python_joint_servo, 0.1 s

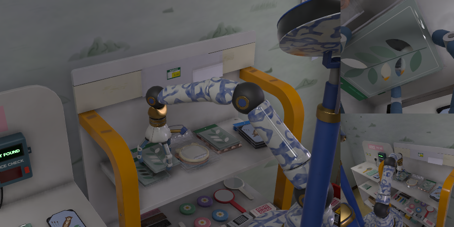R joints -20 37 9 71 -7 72 -90, 559 235 56, 1 -1 -100, -50 87 -2, 115, tips 0 -72 147, 52 27 148, -58 31 147. Torso joints 538. Base. Camera -607 900 950, 75 -46 -47, -53 -85 -2
arm.servo_j([-0.356, 0.651, 0.153, 1.243, -0.114, 1.253, -1.578])
arm.gripper.move(0.115)
arm.move_thumb(0.000, -0.072, 0.147)
arm.move_index(0.052, 0.027, 0.148)
arm.move_middle(-0.058, 0.031, 0.147)
torso.move(0.538)
base.move(0.000, 0.000, 0.000)

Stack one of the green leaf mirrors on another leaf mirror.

arm.servo_j([-0.409, 0.709, 0.162, 1.193, -0.123, 1.239, -1.528])
arm.gripper.move(0.100)
arm.move_thumb(0.000, -0.058, 0.149)
arm.move_index(0.047, 0.020, 0.148)
arm.move_middle(-0.046, 0.018, 0.148)
